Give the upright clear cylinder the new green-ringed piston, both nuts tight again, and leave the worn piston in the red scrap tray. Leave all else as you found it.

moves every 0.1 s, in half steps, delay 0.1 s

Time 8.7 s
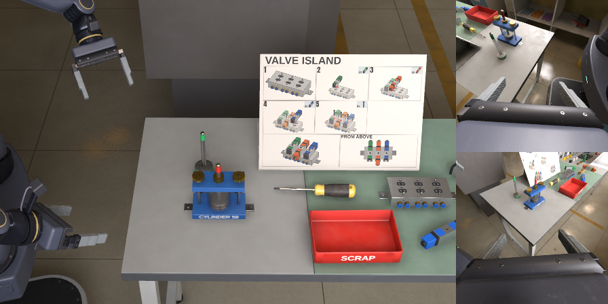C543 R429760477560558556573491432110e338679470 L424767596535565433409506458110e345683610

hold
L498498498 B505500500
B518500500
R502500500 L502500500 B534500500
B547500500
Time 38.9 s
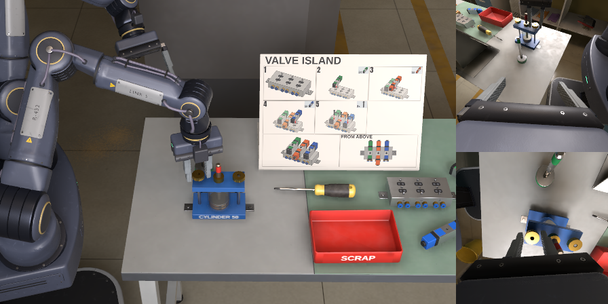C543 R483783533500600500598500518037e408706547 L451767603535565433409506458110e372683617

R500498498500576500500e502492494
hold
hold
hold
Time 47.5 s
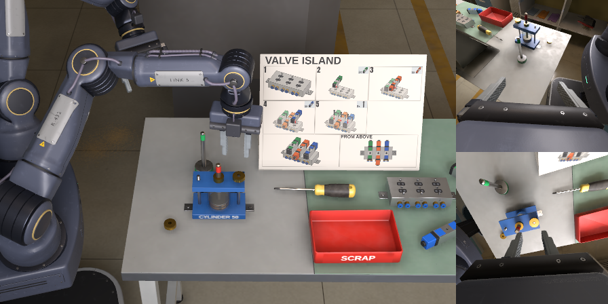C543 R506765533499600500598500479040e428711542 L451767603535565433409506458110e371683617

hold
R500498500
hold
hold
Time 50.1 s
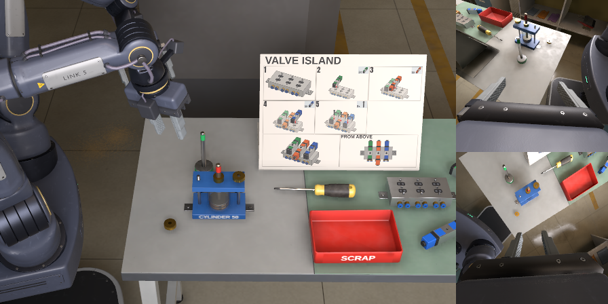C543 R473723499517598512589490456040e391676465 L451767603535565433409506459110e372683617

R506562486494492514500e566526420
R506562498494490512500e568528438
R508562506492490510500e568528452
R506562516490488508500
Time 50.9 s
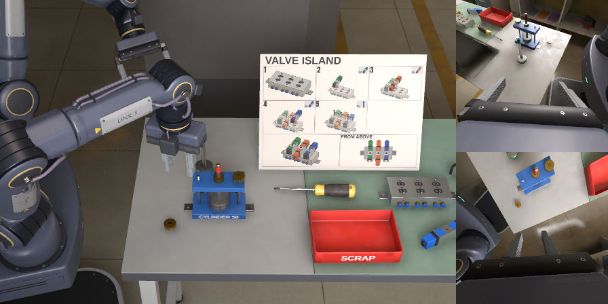C543 R477746500502600503595499468040e415686448 L451767603535565433409506458110e372683617

R498520512496494502500
R498510508498496500500
R500504502
hold
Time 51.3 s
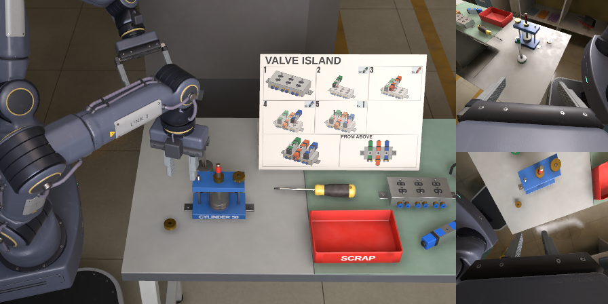C543 R477751502500600500596500472040e421688447 L451767603535565433409506458110e372683617

hold
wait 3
R496498500
hold
hold
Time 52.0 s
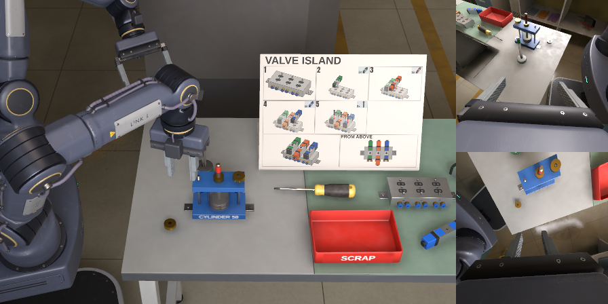C543 R477751502500600500596500472040e421688447 L451767603535565433409506458110e372683617

hold
R508484510500502500500
R520468522
R540468542500504500500
R556482558500506500500
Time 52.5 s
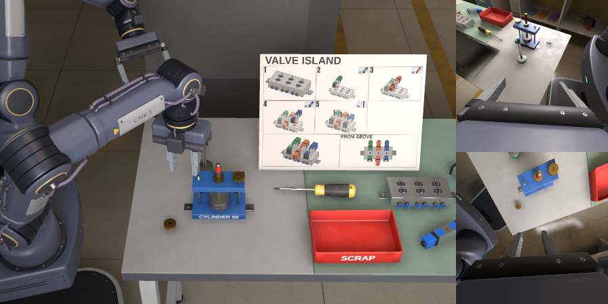C543 R479748504500600500596500471040e424689448 L451767603535565433409506458110e372683617

R564500566500508500500
R564516568500510500500e580530560
R560530564500510500500e568528562
R558542560500508498500e562534558
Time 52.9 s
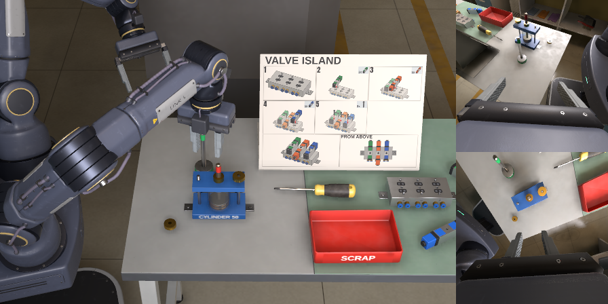C543 R492747517499600500594500466040e442696457 L451767603535565433409506458110e372683617

R552556552500508498500e556538548
R544568544500510498500e550540540
R534578536500510498500
R526586526500508498500
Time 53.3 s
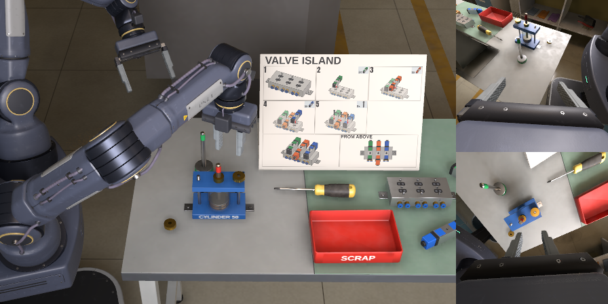C543 R503758529500600499592500460040e454703468 L451767603535565433409506458110e372683617

R516588516502506500500
R510588508502506500500e526534502
R504570502e520528496
R500550502
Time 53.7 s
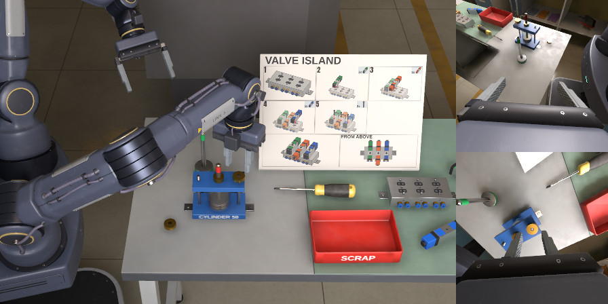C543 R507776533499600499589500455040e460710471 L451767603535565433409506458110e372683617

R498526500
R498516498500500498460
R498506498
R498502498500500500500
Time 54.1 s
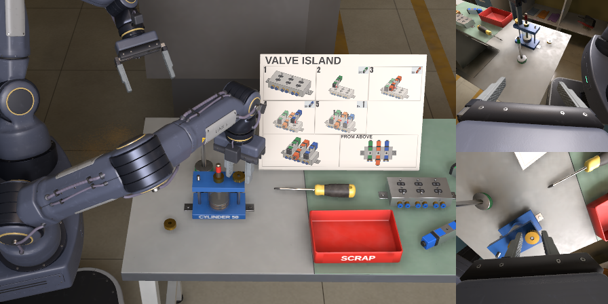C543 R507784533500600500589500455040e462712471 L451767603535565433409506458110e372683617

R498498498
hold
hold
R498498498500492500500
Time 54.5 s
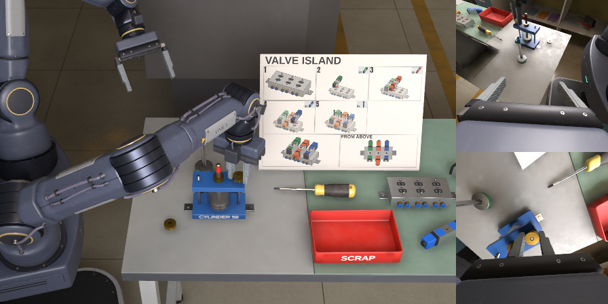C543 R508785533500600500589500455029e462712471 L451767603535565433409506458110e372683617

R498498498500450500500
R498498498500406500500e512522490
R498498498500380500500
R498498498500378500500
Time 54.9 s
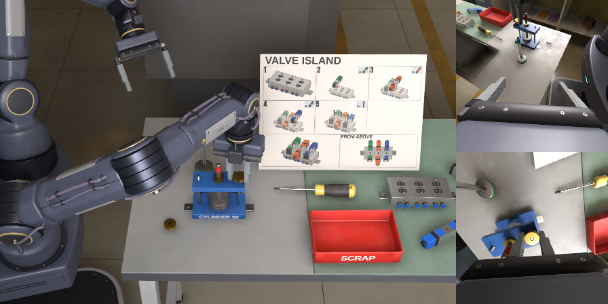C543 R507785533500600500600500498029e463715469 L451767603535565433409506458110e372683617

R498498498500378502500e514526492
R500498498500378502500
R500498498500376502500e514528492
R500498498500374500500
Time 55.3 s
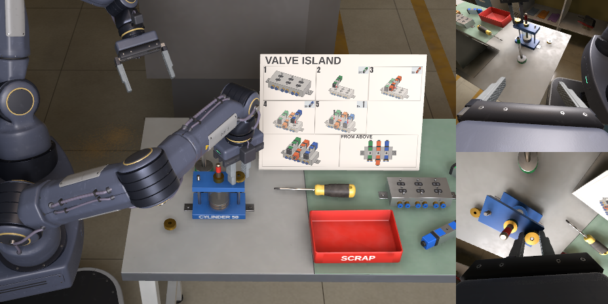C543 R507785533500600500574500567029e465719467 L451767603535565433409506458110e372683617

R500498500500378500500e512526496
R500498500500376500500
R500498500500378500500e510524498
R500498500500376500500
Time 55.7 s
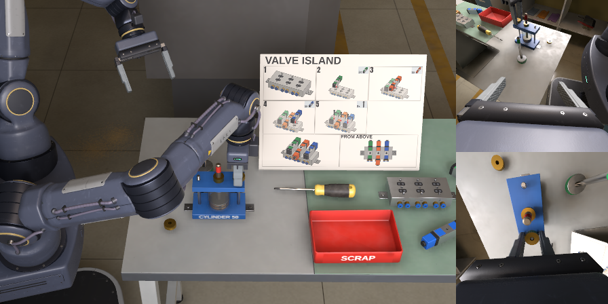C543 R507784533500600500495500600029e467723466 L451767603535565433409506458110e372683617

R500498500500378500500e510524498
R500498502500376500500
R500498502500378500500e510522500
R500498502500378500500
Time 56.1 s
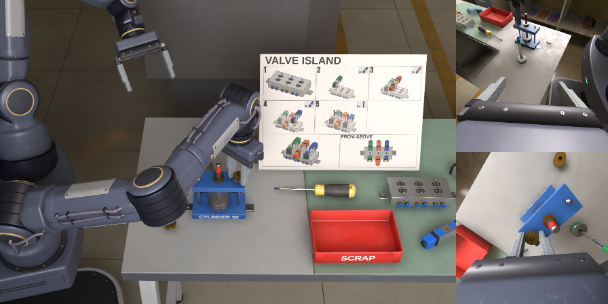C543 R507784533500600500419500558029e469728465 L451767603535565433409506459110e372683617

R500498502500374500500e508522500
R500498502500378500500
R498498502502376500500e508522502
R498498502500376502500
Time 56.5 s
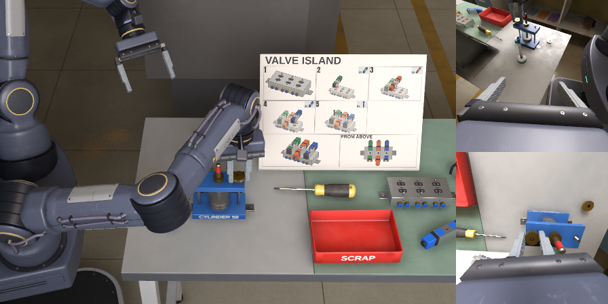C543 R507784533500600499403500475029e470731465 L451767603535565433409506458110e372683617

R498498502500376502500e508522504
R498498502500376502500
R498498502500374502500e506518502
R496498502500384500510
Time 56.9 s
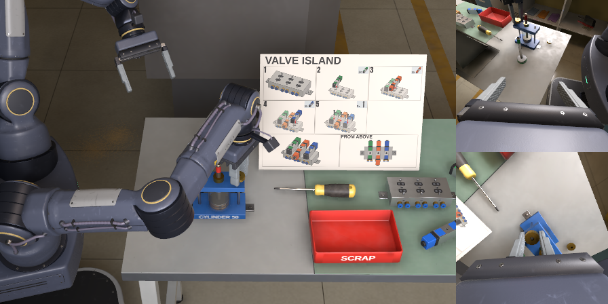C543 R508784533500600499458500409029e471735464 L451767603535565433409506459110e372683617

R496498500500424500508
R496498500500472502500
hold
R498498500500500500500
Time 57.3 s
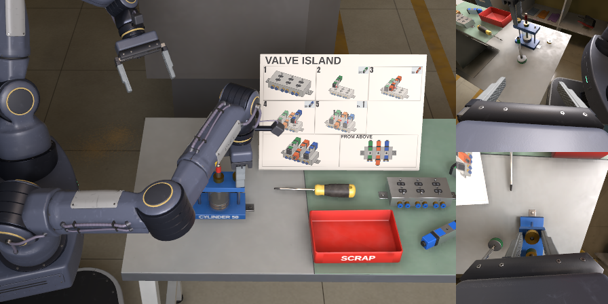C543 R507784533500600500512500401039e472736464 L451767603535565433409506458110e372683617

hold
hold
hold
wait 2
R500500498500548500500e500500502
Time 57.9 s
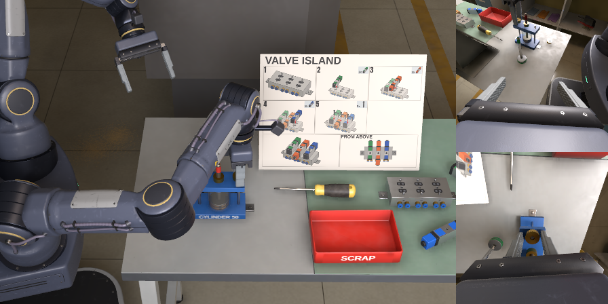C543 R507784533500600500512500401037e472736465 L451767603535565433409506458110e372683617

R500500498500598500500
R498498500500622500500e498490504
R498496500500622498500
R498498498500622498500e496488500
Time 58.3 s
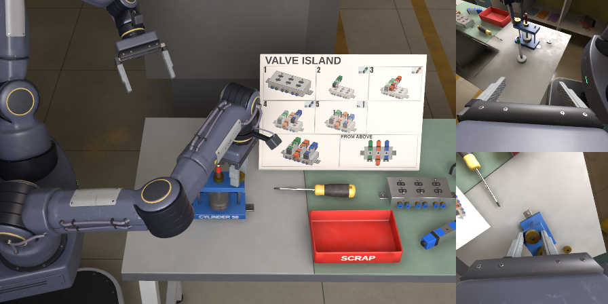C543 R507784533500600500448499414037e471735465 L451767603535565433409506459110e372683617

R498498498500622500500
R498500500500624500500e496488502
R498498500500624500500
R498498500500626500500e494484502
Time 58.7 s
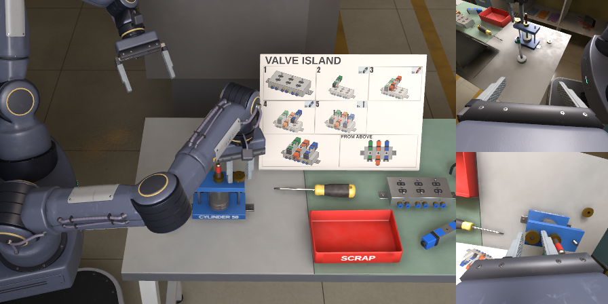C543 R507784533500600499400500497037e470731465 L451767603535565433409506459110e372683617

R498498500500622498500
R498498498500624498500e494484502
R498498498500626500500
R498500498502622500500e496486504
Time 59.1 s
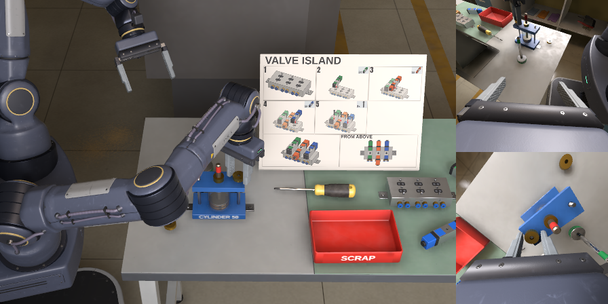C543 R507784533500600499426501567037e469727465 L451767603535565433409506458110e372683617

R500498500500624500500
R498498500500624500500e492482506
R498498500500624500500
R498498498500624498500e492482504
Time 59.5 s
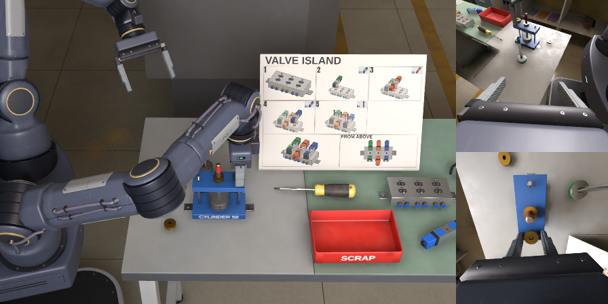C543 R507784533500600499516501599037e467722467 L451767603535565433409506458110e372683617

R498498498500622498500
R498500498500622500500
R498498500500624500500e490480510
R498498500500622498500
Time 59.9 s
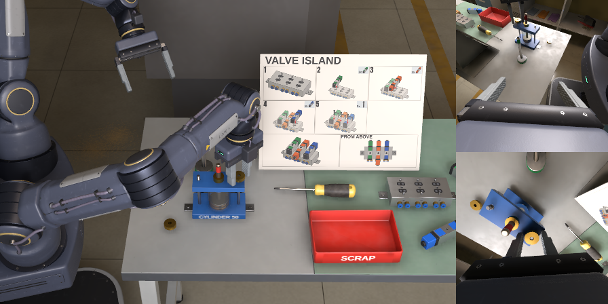C543 R507784533499600499580501560037e465719468 L451767603535565433409506458110e372683617

R498498498500624498500e490482508
R498498498500624498500
R500498500502616500463
R498498500502574500500e494488506
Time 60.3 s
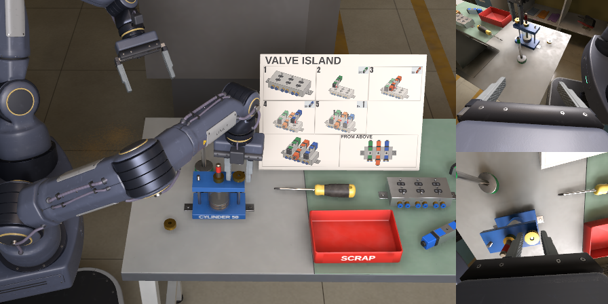C543 R507784533500600499597500477037e463714470 L451767603535565433409506458110e372683617

R498498498500530500500
hold
hold
R498498498500500500500
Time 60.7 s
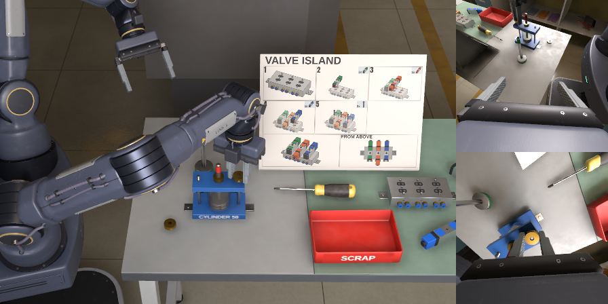C543 R507784533500600500589500455029e462713471 L451767603535565433409506458110e372683617

R498498498500492500500
R498498498500452500500
R498498498500406500500e512520490
R498498498500382500500
R498498498500376500500e514526490
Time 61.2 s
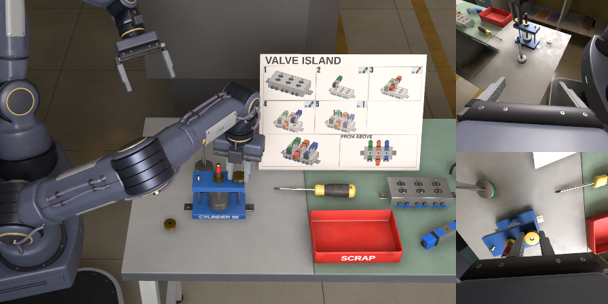C543 R507784533500600500600500498029e464715469 L451767603535565433409506458110e372683617

R498498498500378500500
R500498498500380500500e512526492
R500498500500376500500
R500498500500378500500e512526494
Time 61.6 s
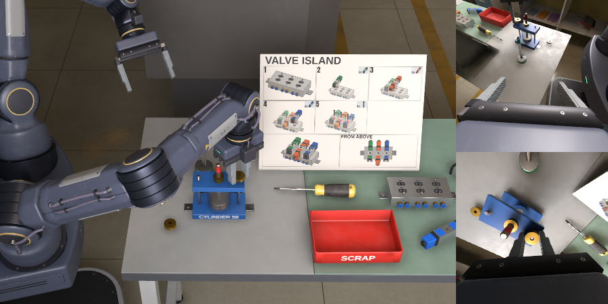C543 R507784533500600500573500568029e465719467 L451767603535565433409506458110e372683617

R500498500500376502500
R500498500500374502500e512526496
R500498500500376500500
R500498500500376500500e510524498
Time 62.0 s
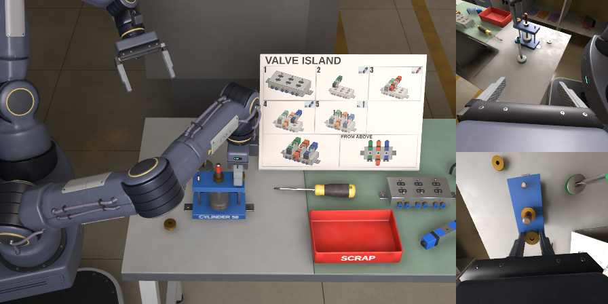C543 R507784533499600500484500599029e468725466 L451767603535565433409506459110e372683617

R500498500500376500500
R500498502500376500500e510526498
R500498502500374500500
R500498502502374500500
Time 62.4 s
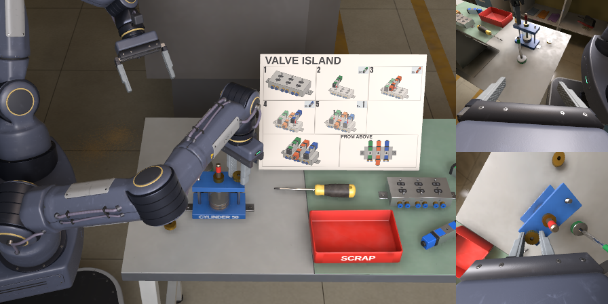C543 R507784533500600499414500551029e469729465 L451767603535565433409506459110e372683617

R500498502502374500500e508520500
R500498502502378500500
R498498502500376500500e508522502
R498498502500376500500
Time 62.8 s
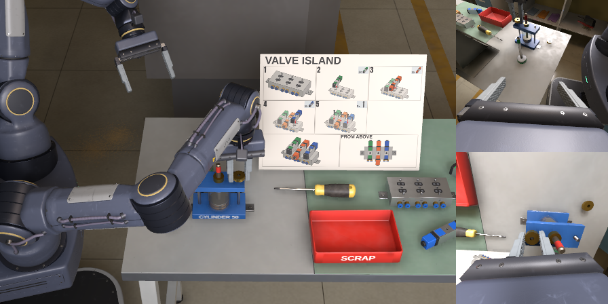C543 R507784533500600500406500465029e470732464 L451767603535565433409506458110e372683617

R498498502500376502500e506520502
R498498502500378502500
R498498502500376502500e506518504
R498498502500384502510
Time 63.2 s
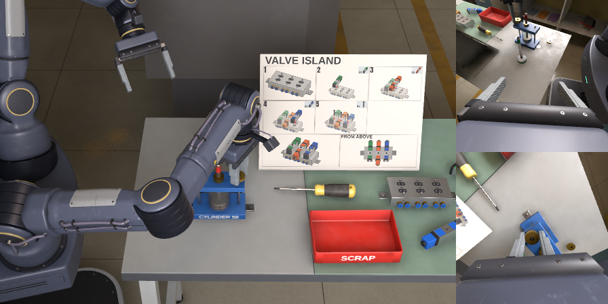C543 R508784533500600500458500409029e471735464 L451767603535565433409506458110e372683617

R498498500500422502508
R498498500500470500500
hold
hold
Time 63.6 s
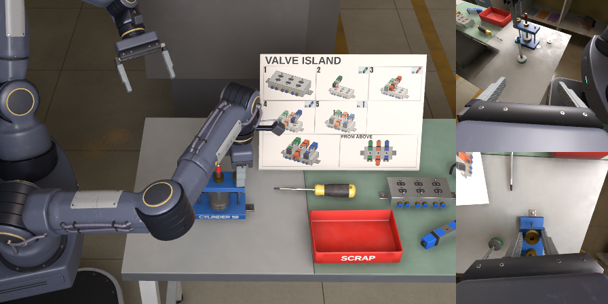C543 R508784533500600500513500401039e472736465 L451767603535565433409506458110e371683617

hold
hold
hold
R498498500500548500500e502504502
R498498500500598500500
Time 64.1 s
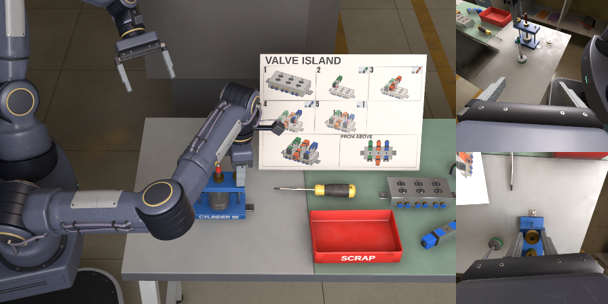C543 R508784533500600500510500401037e472736465 L451767603535565433409506458110e371683617

R498500498500624500500e496488500
R498498498500626498500
R498498500500624498500e496486502
R498496500500624500500
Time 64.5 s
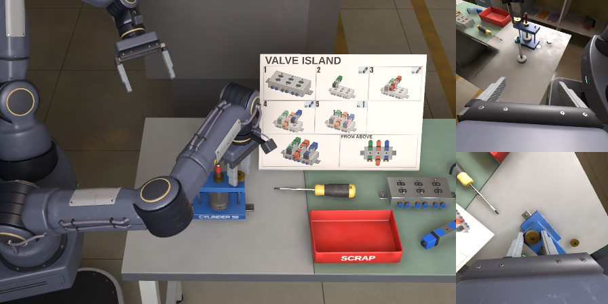C543 R508784533501600500424500435037e471733465 L451767603535565433409506458110e371683617

R498500500500624500500e496488502
R498498498500624500500
R498498498500624500500e496486502
R498498500500622500500
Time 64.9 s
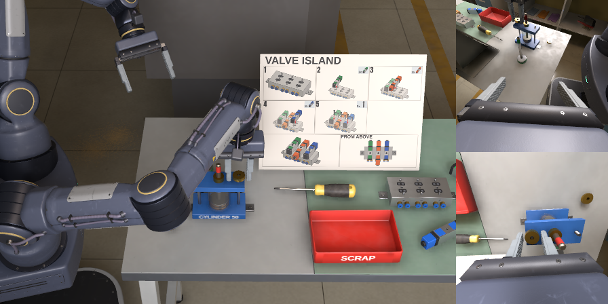C543 R507784533500600499400500507037e470731465 L451767603535565433409506458110e372683617

R498500500500624500500e494484504
R498498498500626498500
R498498498500624498500e494486502
R498498498500624500500
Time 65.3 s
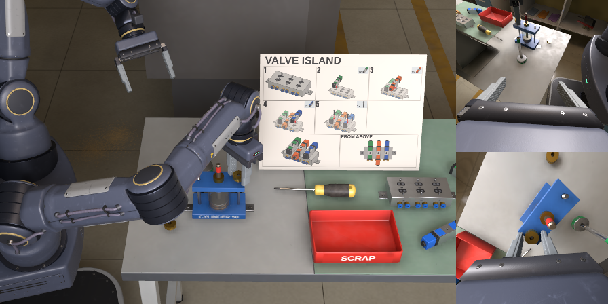C543 R507784533500600499442501582037e468727465 L451767603535565433409506458110e372683617

R498500500502622500500
R500498500500626498500e490478506
R498498500500624500500
R498498498500624500500e492482508
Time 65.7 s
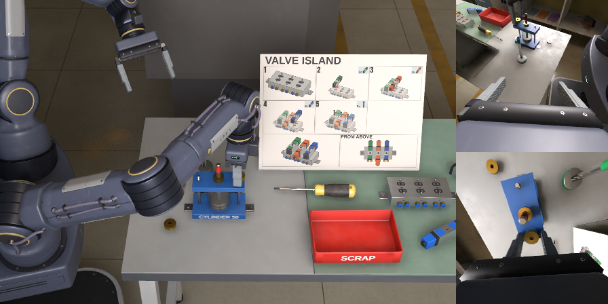C543 R507784533500600500537501593037e466721467 L451767603535565433409506458110e372683617

R498498498500624500500
R498498498500626498500e492480508
R498498500500626498500
R498498500500624498500e490480510
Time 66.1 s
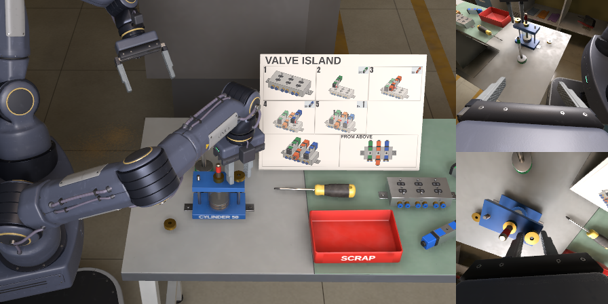C543 R507784533500600499591500541037e465718468 L451767603535565433409506459110e372683617

R498498498500624500500
R498498498502618500463e490482510
R500498500502576498500
hold
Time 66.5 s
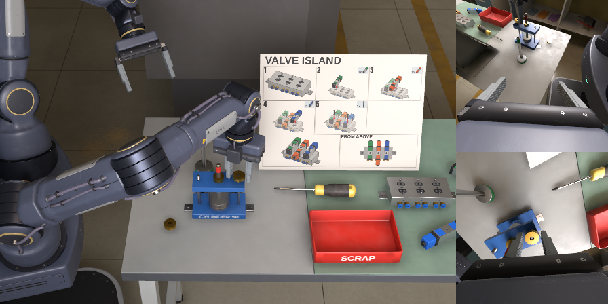C543 R507784533500600500591500460037e462713470 L451767603535565433409506458110e372683617

R498498500500504500500
hold
hold
R498498498500490500500
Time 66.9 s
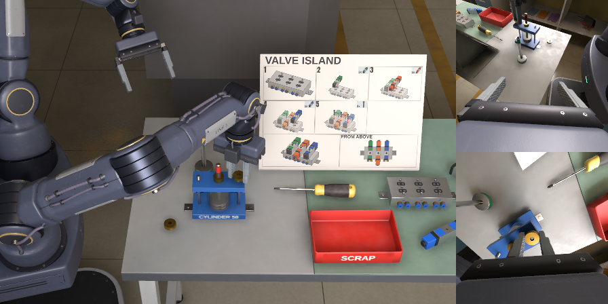C543 R508784533500600500589500455029e462713471 L451767603535565433409506458110e372683617

R498498498500450500500
R498498498500406500500e512520492
R498498498500382500500
R498498498500380500500e514526490
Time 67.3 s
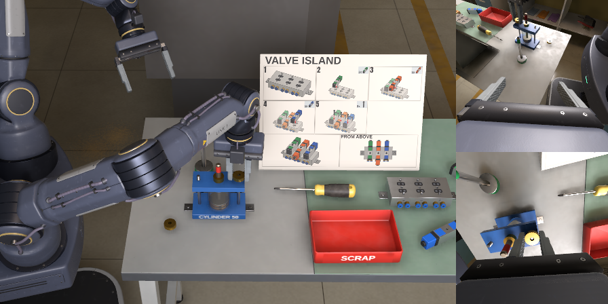C543 R507784533500600500600500498029e463714470 L451767603535565433409506458110e372683617

R498498498500376500500
R500498498500378500500e514526492
R500498498500378500500
R500498498500374500500e512524496
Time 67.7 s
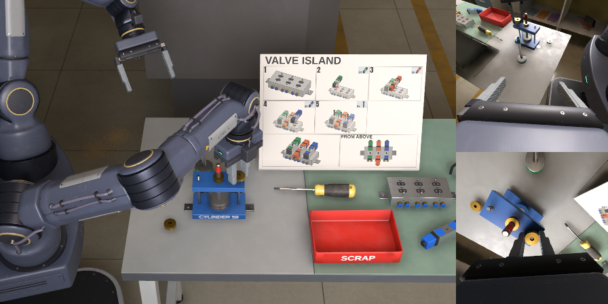C543 R507784533500600500566500575029e465719467 L451767603535565433409506458110e372683617

R500498498498374500500e512526496
R502498500500376500500
R502498500500376500500e512526498
R502498500500376500500
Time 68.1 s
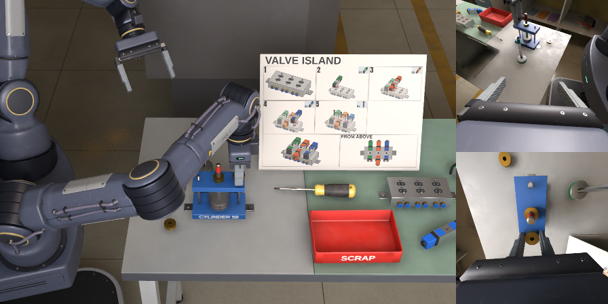C543 R507784533500600500473500596029e468725465 L451767603535565433409506459110e372683617

R502498500500374500500e510522502
R500498502500376500500
R500498502500376500500e508522500
R500498502502376500500
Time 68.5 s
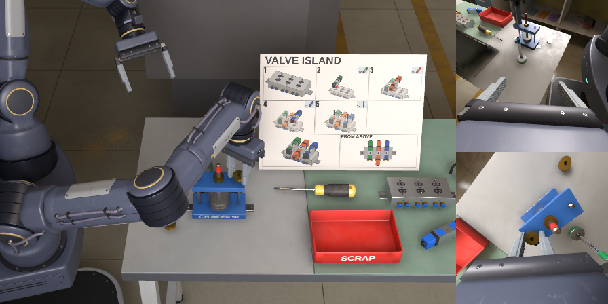C543 R507784533499600499413500550029e469728465 L451767603535565433409506459110e372683617

R500498502502376500500e508522500
R500498502502374500500
R498496502502376500500e508520502
R498496502500376500500
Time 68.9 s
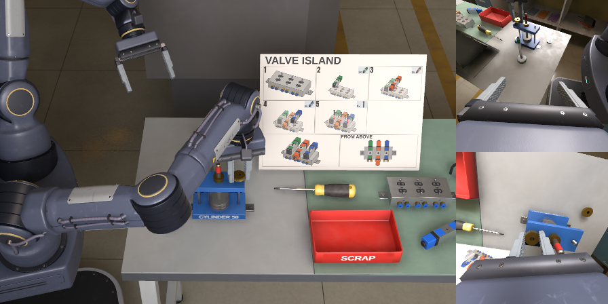C543 R507784533500600499406500465029e470732465 L451767603535565433409506458110e372683617

R498496502500374500500e508520502
R498496502500374502500
R496496502500376502500e506518504
R496496502500384502510
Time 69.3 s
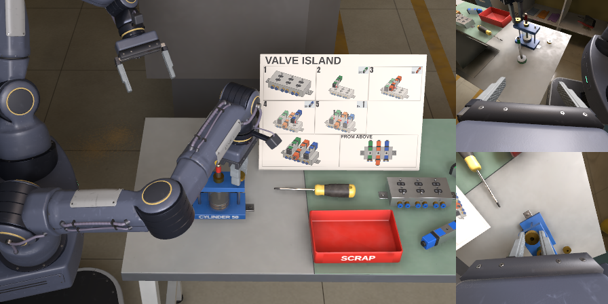C543 R508784533500600500468500405029e471735464 L451767603535565433409506458110e372683617

R496498502500422500508
R496498500500470500500
hold
hold
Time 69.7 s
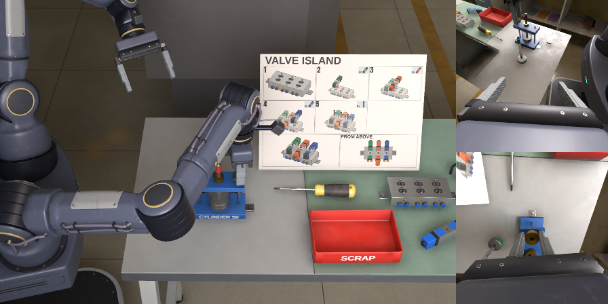C543 R508784533500600500513500401029e472737464 L451767603535565433409506458110e371683617

hold
hold
R498498500
hold
